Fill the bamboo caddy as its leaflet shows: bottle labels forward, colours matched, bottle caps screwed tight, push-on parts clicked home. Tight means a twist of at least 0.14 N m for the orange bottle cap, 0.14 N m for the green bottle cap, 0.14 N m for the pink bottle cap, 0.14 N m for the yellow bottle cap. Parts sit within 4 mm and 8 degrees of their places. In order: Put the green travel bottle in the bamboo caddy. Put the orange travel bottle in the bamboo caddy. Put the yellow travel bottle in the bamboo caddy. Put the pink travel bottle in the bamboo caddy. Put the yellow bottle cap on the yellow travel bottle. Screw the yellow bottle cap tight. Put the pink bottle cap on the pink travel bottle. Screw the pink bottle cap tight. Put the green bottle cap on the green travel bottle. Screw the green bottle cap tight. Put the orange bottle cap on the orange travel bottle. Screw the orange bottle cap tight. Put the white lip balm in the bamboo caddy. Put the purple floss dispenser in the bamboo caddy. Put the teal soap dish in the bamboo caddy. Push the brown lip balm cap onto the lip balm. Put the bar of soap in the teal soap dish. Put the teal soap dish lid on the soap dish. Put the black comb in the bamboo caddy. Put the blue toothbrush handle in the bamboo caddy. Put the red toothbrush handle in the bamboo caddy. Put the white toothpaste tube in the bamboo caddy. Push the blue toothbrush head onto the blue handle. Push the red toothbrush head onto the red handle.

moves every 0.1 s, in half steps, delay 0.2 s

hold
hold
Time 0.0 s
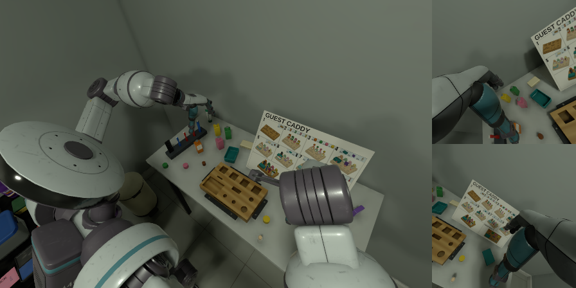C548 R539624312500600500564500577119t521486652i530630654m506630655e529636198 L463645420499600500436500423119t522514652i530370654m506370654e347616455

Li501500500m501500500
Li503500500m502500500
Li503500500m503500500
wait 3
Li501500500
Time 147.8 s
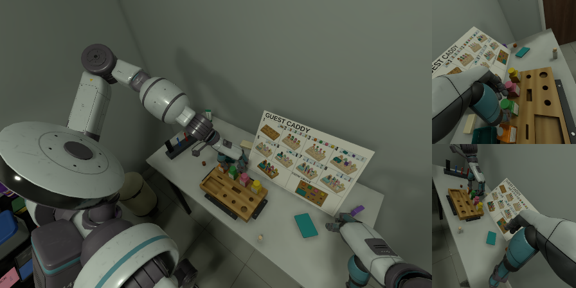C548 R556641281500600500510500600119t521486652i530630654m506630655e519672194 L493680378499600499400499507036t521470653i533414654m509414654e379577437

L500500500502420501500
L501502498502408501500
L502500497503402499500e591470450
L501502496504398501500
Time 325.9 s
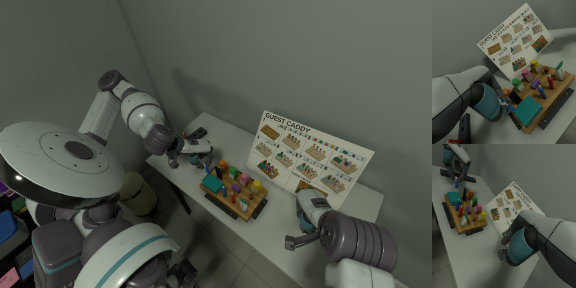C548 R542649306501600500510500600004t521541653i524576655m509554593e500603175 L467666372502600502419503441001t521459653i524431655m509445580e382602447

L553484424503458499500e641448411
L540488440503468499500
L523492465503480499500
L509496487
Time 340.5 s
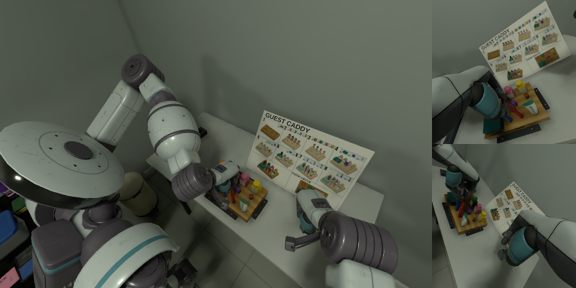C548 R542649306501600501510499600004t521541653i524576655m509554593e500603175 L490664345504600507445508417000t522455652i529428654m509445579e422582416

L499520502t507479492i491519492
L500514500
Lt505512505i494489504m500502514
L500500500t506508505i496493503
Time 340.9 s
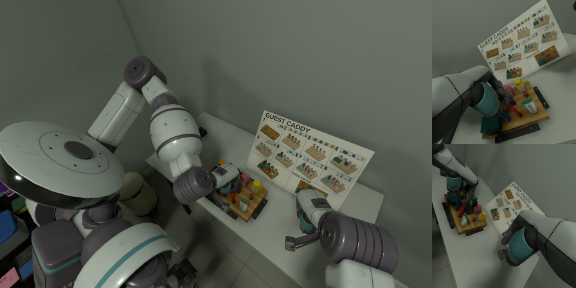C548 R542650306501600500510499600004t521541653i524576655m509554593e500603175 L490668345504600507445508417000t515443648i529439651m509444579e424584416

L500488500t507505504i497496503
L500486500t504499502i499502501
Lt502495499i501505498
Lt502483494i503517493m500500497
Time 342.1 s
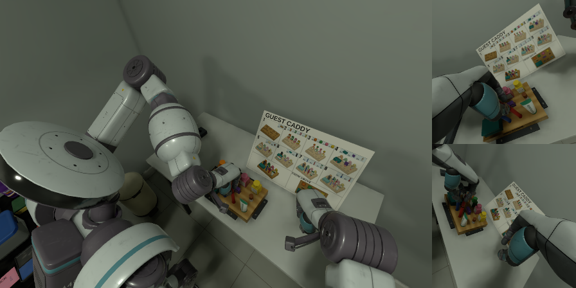C548 R542650306501600500510499600004t521541653i524576655m509554593e500603175 L491664343503600509439509422010t521464653i524421655m509446593e423581415

L506496484528534516500
L504498486528534516500e518486469
L506496487527532518500t500499500e524510482
L506498487527532520500e531528489
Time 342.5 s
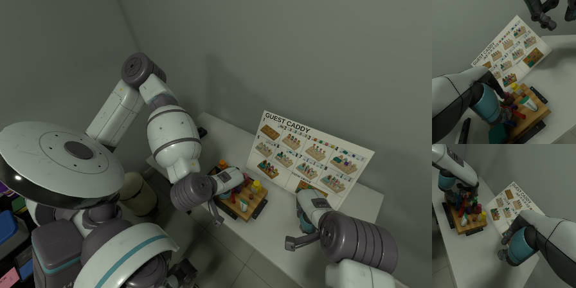C548 R542650306501600500510499600004t521541653i524576655m509554593e500603175 L492663341497596527422515440017t521468653i523416655m509446593e427577408

L506498487526532522500e533536491
L504500486525530524500e527516482
L504500486527530525500
L503498488523526523500
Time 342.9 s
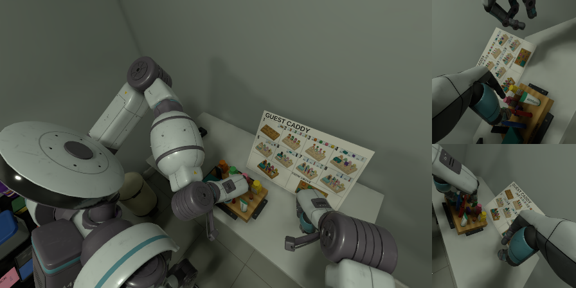C548 R542650306501600500510500600004t521541653i524576655m509554593e500603175 L493662339492589545408511462016t521468653i523416655m509446593e433582406

L502498489518520519500
L502500494511512512500
hold
hold
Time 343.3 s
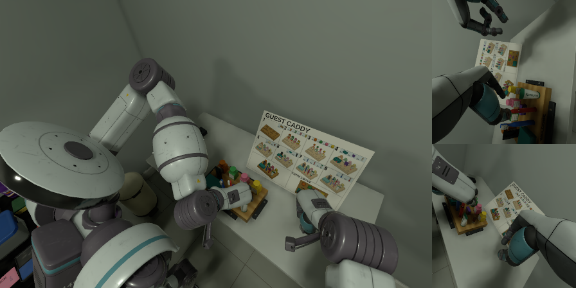C548 R542649306501600501510499600004t521541653i524576655m509554593e500603175 L494661337487579560402501478016t521468653i523416655m509446593e435579400

L500498500499500502500
L500498500
L500500500500500500500
L499504504498500499500
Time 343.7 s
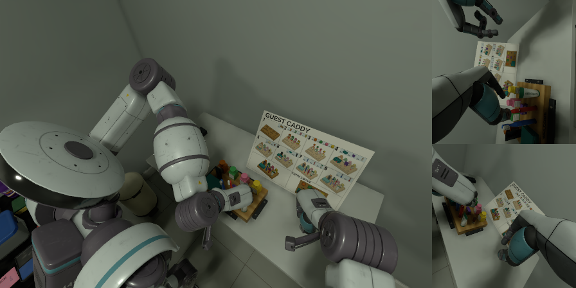C548 R542650306501600500510499600004t521541653i524576655m509554593e500603175 L494661337487578561402499480016t521468653i523416655m509446593e435579400

L498508511494502498500
L495512518489504498500
L492518526485504497500e475534556
L493520532484504499500e472548568
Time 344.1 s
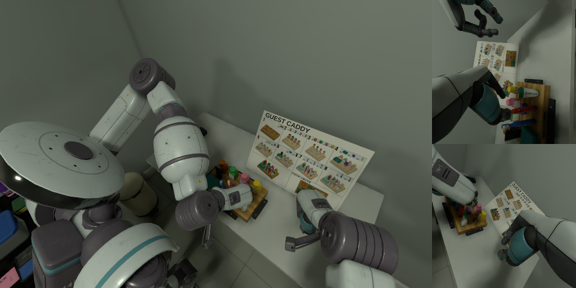C548 R542650306501600501510499600004t521541653i524576655m509554593e500603175 L494662338488579560402500480016t521468653i523416655m509446593e434580402

L493524532482504498500
L493524529488504497500
L494526523494502498500
L496526517
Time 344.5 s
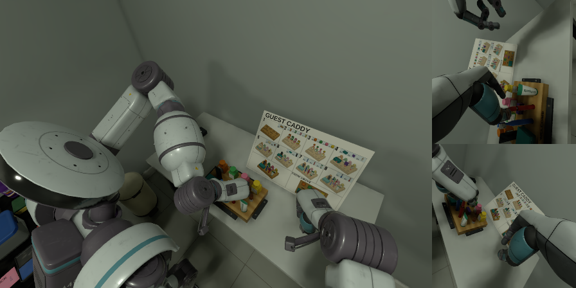C548 R542650306501600501510499600004t521541653i524576655m509554593e500603175 L492667344491586550401499484016t521468653i523416655m509446593e427589416

L498526513
L498524513498500499500
L498518511
L500512507
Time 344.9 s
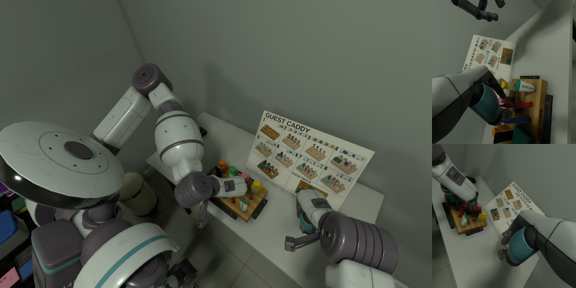C548 R542650306501600501510499600004t521541653i524576655m509554593e500603175 L492672347492587549401499484016t521468653i523416655m509446593e426593420

hold
hold
hold
hold
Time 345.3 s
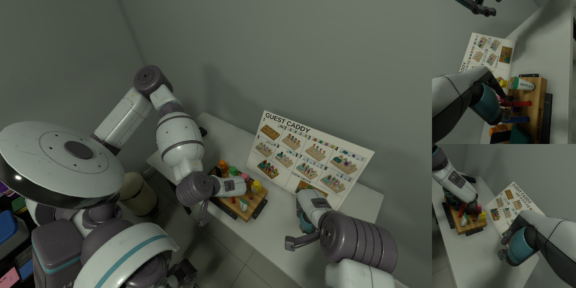C548 R542649306501600501510499600004t521541653i524576655m509554593e500603175 L492674349492587548401500484016t521468653i523416655m509446593e426594421

Lt500497500i500505500
Lt500496500i500506500
Lt500496500i501506500
Lt500496500i501507500
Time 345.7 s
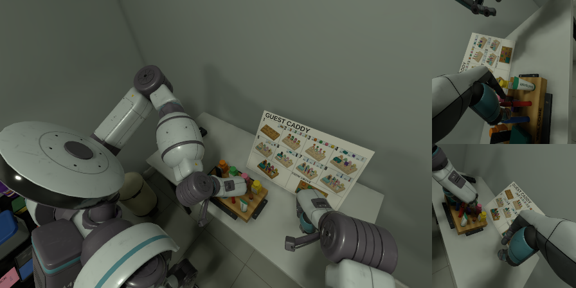C548 R542650306501600501510499600004t521541653i524576655m509554593e500603175 L492674349492587548401500484014t521466653i523418655m509446593e426594421

Lt500496500i501506500
Lt500496500i501506500
Lt500496500i501507500
Lt500501500i501507500
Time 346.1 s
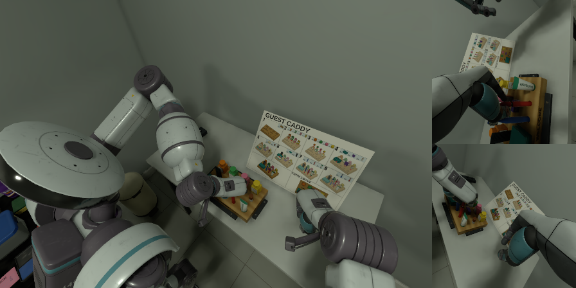C548 R542650306501600501510499600004t521541653i524576655m509554593e500603175 L492674349492587548401500484005t522461653i524426656m509446593e426594421

Lt500499500i500503499
Lt501493498i501507497m500500498
Lt501486496i501511495m500501496
Lt501484496i502514495
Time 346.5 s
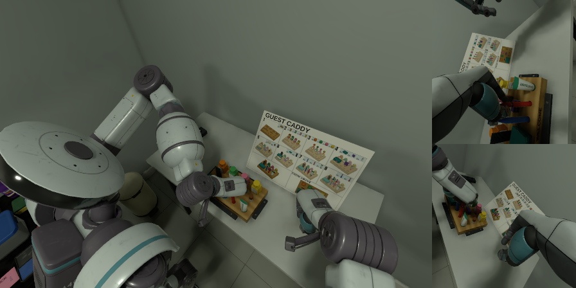C548 R542650306501600501510499600004t521541653i524576655m509554593e500603175 L492674349492587548401500484003t521461654i524430656m509446593e426594421

Lm500500496
Lt502486496m500500496
Lm500500496
Lm500500496
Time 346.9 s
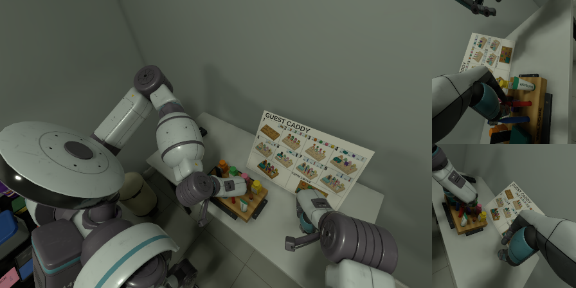C548 R542650306501600501510499600004t521541653i524576655m509554593e500603175 L492674349492587548401500484000t521459653i524430655m509446587e426594421

hold
Li503515495m500500496
L500500500502496501500
L502500497503486502500m500500497
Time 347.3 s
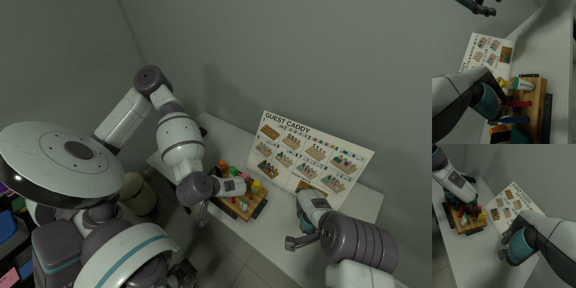C548 R542650306501600501510499600004t521541653i524576655m509554593e500603175 L492674349492587548401500484000t521459653i524430655m509446583e426594421

L503502492507476504500m500499498e538490458
L505502489511466505500e551486441
L506504487514460504500m500498498e558488431
L508504488516458506500
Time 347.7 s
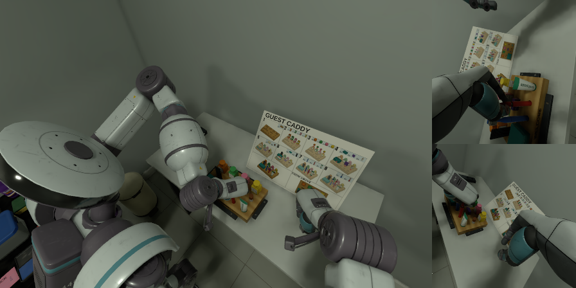C548 R542649306501600500510500600004t521541653i524576655m509554593e500603175 L492674348482585550405498469000t521459653i525431655m509445580e432593414

L507504490514458504500
L505504496508458503500
L504502501503458499500
L505502503500458500500e520500470
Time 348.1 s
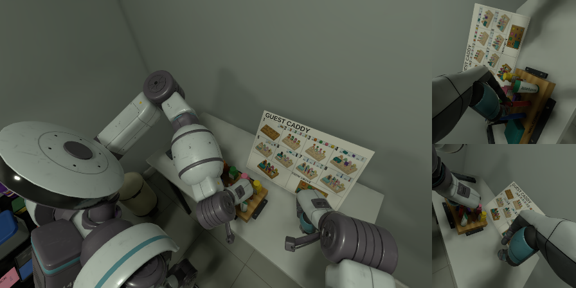C548 R542650306501600500510500600004t521541653i524576655m509554593e500603175 L492674346466580549418500443001t521459653i525431655m509444578e442593402

L503504502502458501500e514474461
L503502502502456501500e513468456
L504502501502456501500t504486496e510472463
L504502505500458500500e508480469
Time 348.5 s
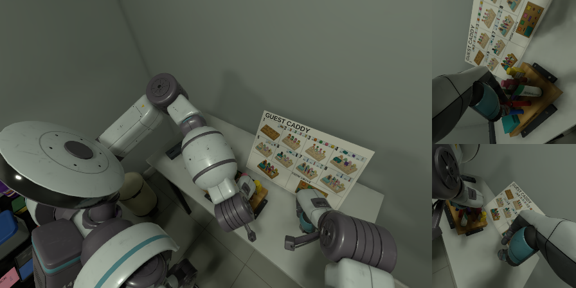C548 R542649306501600500510500600004t521541653i524576655m509554593e500603175 L492674346453580537439500421001t520459653i525431655m509444578e445590395

L503502507498458499500e504480476
L501502506500458500500e504486479
L502502504500462500500e506486477
L501504503501470503500e505490482
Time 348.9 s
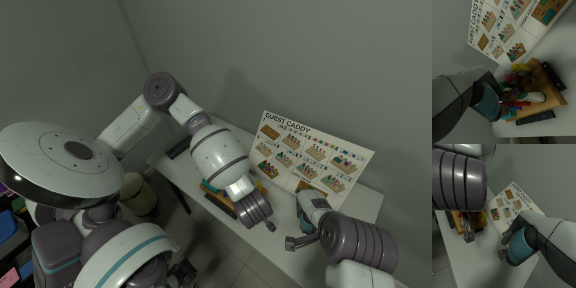C548 R542650306501600500510500600004t521541653i524576655m509554593e500603175 L492674346445580523462500407001t521459653i525431655m509444578e446587391

L501502503501480503500t505486496i501514495
hold
L500502500500498500500
L500502500
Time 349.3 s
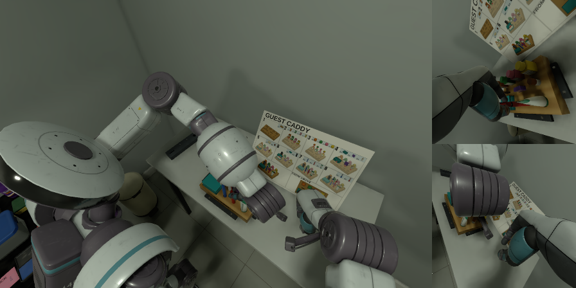C548 R542650306501600501510499600004t521541653i524576655m509554593e500603175 L492674346441579512481501402001t521459653i524431655m509444578e447585387

hold
L500502500500500500500t505479493i504521492m500500501
L502504501500498500500t506473490i505526488
L502506501500496500500i505527488e499498497
L502508501500496500500t506472490i505528488
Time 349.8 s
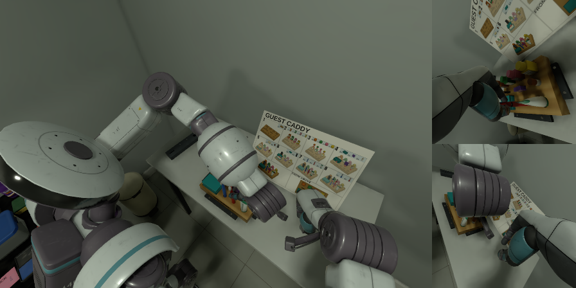C548 R542649306501600501510499600004t521541653i524576655m509554593e500603175 L492674346441580512481501402001t521458653i525431655m509444579e447585387

L502512501i505527488
L502518501
L499520502
L499520502
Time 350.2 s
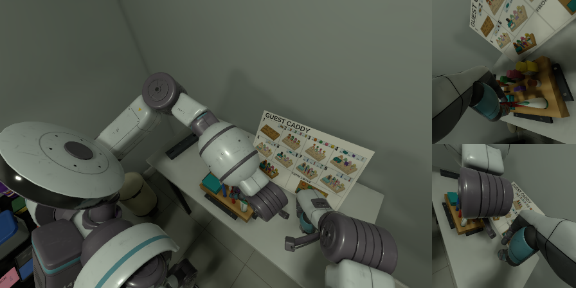C548 R542649306501600501510499600004t521541653i524576655m509554593e500603175 L493675346440580511484501401000t520458653i524431655m509444579e447585387

L500514500498500499500
hold
L498506499t511472490m500500499
L497496501
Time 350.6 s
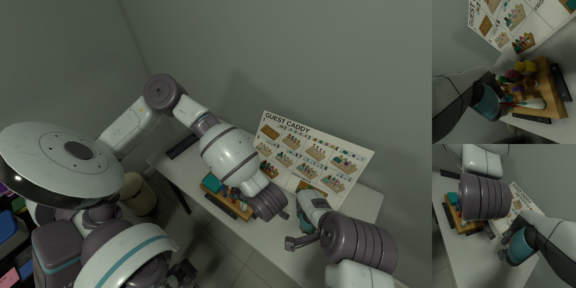C548 R541649306501600501510499600004t521541653i524576655m509554593e500603175 L493676346440580510485501401000t518457652i525431655m509444579e448586387

L497492501
L499494502
L500498500t508478492i503521491
L500504500t508485496i502515495m500500499
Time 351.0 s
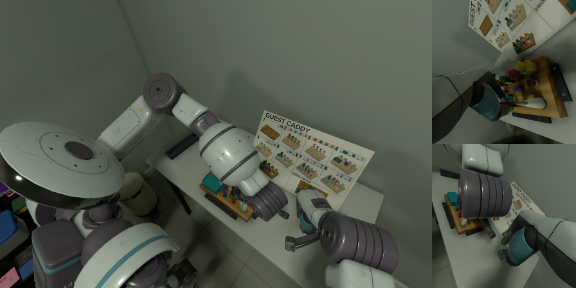C548 R542650306500600501510499600004t521541653i524576655m509554593e500604175 L493676346441580510484501401000t520458653i525431655m509444578e447586387

L500506500t508487496i502512496
hold
Lt506486496i503515495m500500501
Lt505483495i503518494
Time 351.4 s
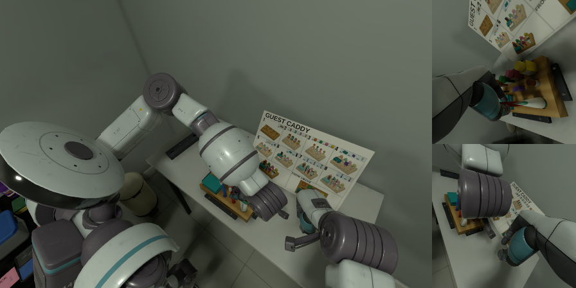C548 R542649306501600501510499600004t521541653i524576655m509554593e500603175 L493676346441580510484501401001t522458653i524430656m509444577e447586387

Lt504480494i503521492
L500502500500502500500
L501502498500508500500t503481494i503519493
L499502497500512500500t503483494i503518493
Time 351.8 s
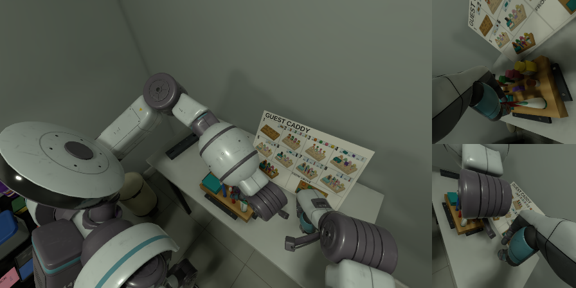C548 R542649306501600501510499600004t521541653i524576655m509554593e500603175 L493676346441580510484501401000t524458653i524431656m509444578e447586387

L499500497500514500500t502487496i502514495e500506507
L499500497500514500500
L501500498500514500500t502489497i502511496
L501500498500510500500t500494498i501507497e499504504
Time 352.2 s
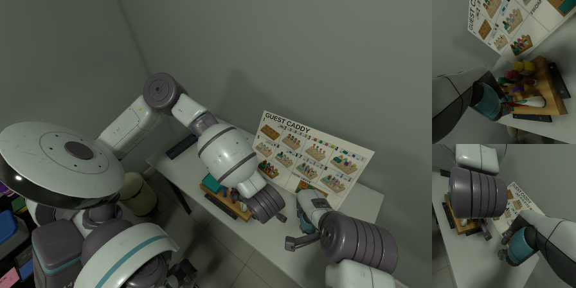C548 R542649306501600501510499600004t521541653i524576655m509554593e500603175 L493676346441580514477501403000t524458653i524431655m509444578e447586388

Lt500495499i501506498m500501501
Lm500501502
Lm500501502
Lm500500502
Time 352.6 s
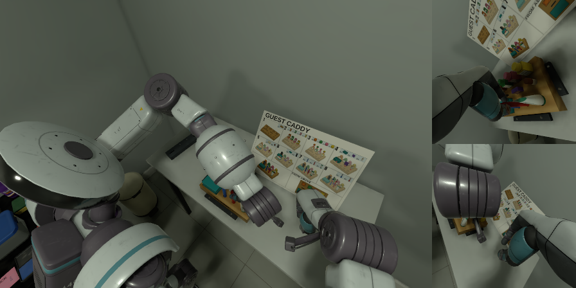C548 R542650306501600501510499600004t521541653i524576655m509554593e500603175 L493676346442580518470500404001t523459653i524430655m509444579e447587389

L500500500500498500500
L502500501500494500500t500494498m500500501
L502502501500492500500m500500501
L502502501500490500500e501496496
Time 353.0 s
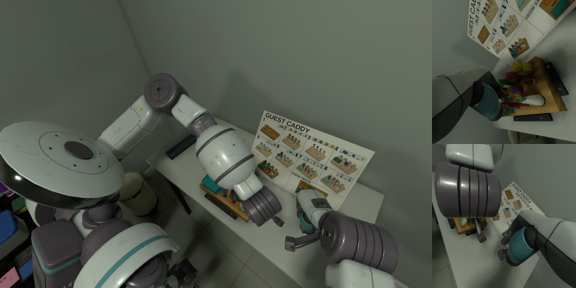C548 R542649306501600501510499600004t521541653i524576655m509554593e500603175 L493676346442580517472501404001t523459653i524430655m509445581e447587389

L502500501e499492494
L500498500500496500500
L500500500
hold
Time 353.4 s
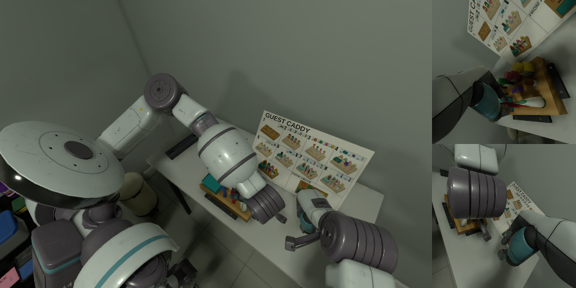C548 R542650306501600501510499600004t521541653i524576655m509554593e500603175 L493676346441580514477501403001t522459653i524430655m509445582e447587388

hold
hold
R503498495t500495500i499504500 Lt500497499i500503499
R506496487t500492501i499508500 Lt500501500i500501500
R512494479t501489501i499510500 Li500499500
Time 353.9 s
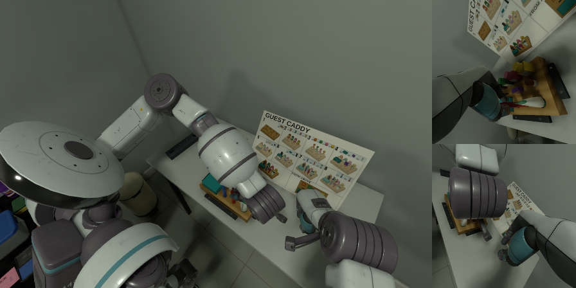C548 R542650306501600501510499600004t521540653i524576655m509554593e500603175 L493676346441580514477501403001t522459653i524430655m509445582e447587388

R516492472t501489500i499511500
R519490467t500489500i498511500 Lt500501500i500499500
R519490464t500489500i499511500 Li500499500
R518492466t500492500 Lt500505500i499495500
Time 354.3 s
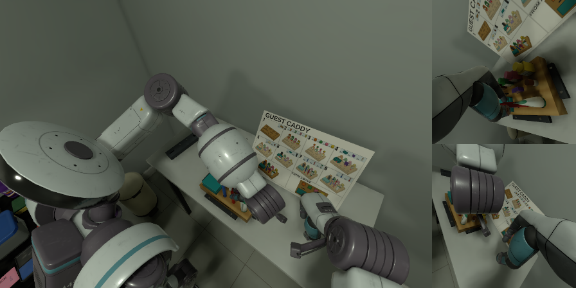C548 R544648301501600501510499600023t522528653i522589655m509554593e496603173 L493676346441580514477500403003t522460653i524429656m509445582e447587388

R518492469t500495500i500504500 Lt500508500i499489499m500501505
R514494476 L503494499t500510500i499487499m500500503
R509496482 L508486498t500511500i499488500m500502505e498488492
R506498492 L514474497t499510500i498490500m500502505e496478485
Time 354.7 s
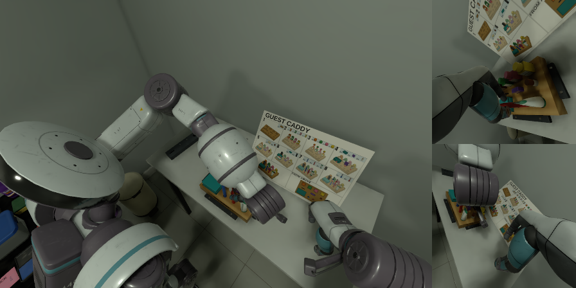C548 R548646295500600501510499600037t521518653i521598655m509554593e493603171 L493676346441580514477500403013t522467653i523421655m509445585e447587388

L515464496499502497500t500506500m499500506e491470484
L511448495496504492500t500502500m499499504e482470502
L504434498493508488500t500499500i500499500e470470523
L494424501489512483500e458470542
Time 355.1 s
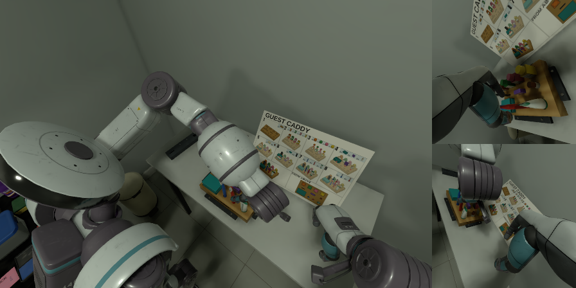C548 R549646293500600501510499600037t521518653i521598655m509554593e492603171 L496670345442580514476500403028t521477653i522409655m509446591e445581386

L483426508487516480500
L457442532484522480500t500499500
L429462556481528482500
L413480574479532484500
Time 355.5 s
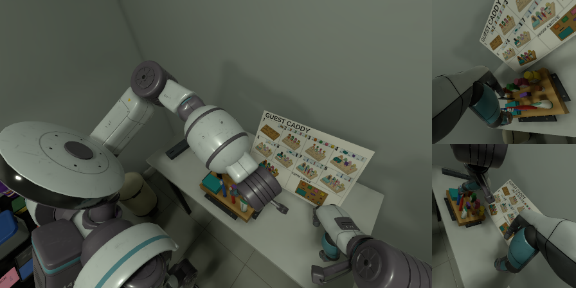C548 R549646293500600501510499600037t521518653i521598655m509554593e492603171 L495656346454588513467496406028t522476653i522409655m508446592e434574397

R498498503 L408490581480532487500e363508630
L409494579483532489500e358518620
L413494574484532487500e352530611
L416496572484532487500e345544603
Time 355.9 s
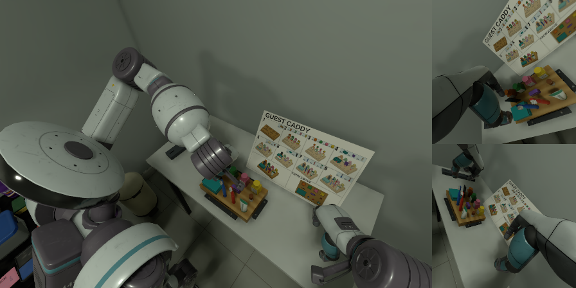C548 R549646293500600501510499600037t521518653i521598655m509554593e492603171 L478652361467594509446489417027t522475653i522409655m508446592e407575423

L416496572486532488500e340556593
L416496572489532488500e345592589
L417494570489530488500e352634586
L419498571489530488500e349660575
